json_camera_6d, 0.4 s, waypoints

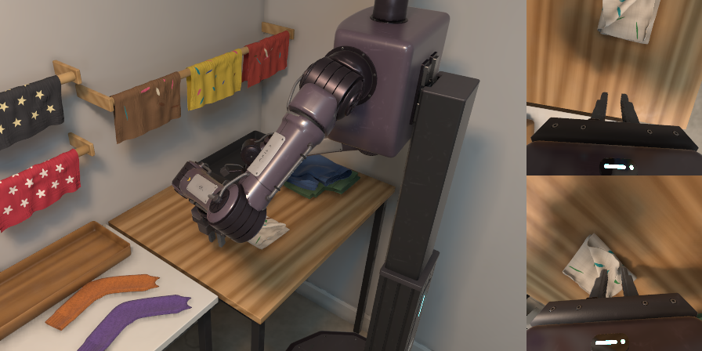R -33 114 1609, 0 90 44, -13 -44 89, 24. L -132 183 1413, 5 70 71, 83 36 -42, 23. Base. Camera 1822, 3 -84 -54
{"right": {"position": [-0.033, 0.114, 1.609], "rotation": [-0.992, 0.057, -0.112, -0.126, -0.436, 0.891], "gripper": 0.024}, "left": {"position": [-0.132, 0.183, 1.413], "rotation": [0.553, -0.613, 0.565, 0.831, 0.362, -0.422], "gripper": 0.023}, "base": [0.000, 0.000, 0.000]}

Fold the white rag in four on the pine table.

{"right": {"position": [-0.038, 0.112, 1.609], "rotation": [-0.975, 0.107, -0.194, -0.221, -0.392, 0.893], "gripper": 0.024}, "left": {"position": [-0.132, 0.183, 1.413], "rotation": [0.553, -0.613, 0.565, 0.831, 0.362, -0.422], "gripper": 0.023}, "base": [0.000, 0.000, 0.001]}
